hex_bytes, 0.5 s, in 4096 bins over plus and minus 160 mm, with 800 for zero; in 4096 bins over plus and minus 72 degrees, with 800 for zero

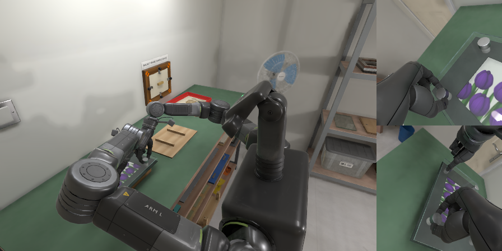R -181 576 700, 1 100 0, -54 0 -84, 8, tips 15 31 124, 16 65 125, 7 43 66, -10 40 58, -21 40 53. L -274 575 522, 0 100 -1, 74 0 67, 9, tips 16 -31 124, 15 -65 125, 7 -44 64, -10 -41 57, -21 -40 52. Base. Camera 652, 1 50 87, 100 -1 0

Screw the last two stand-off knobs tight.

8087FF7FD8067FDD12FFF80080080080080080080080D7ED7F58157E87FB80F7EF8077F57F87FF806D1AFFF8008008008008008008008008007FF7F37F37FB7F57F4800800800
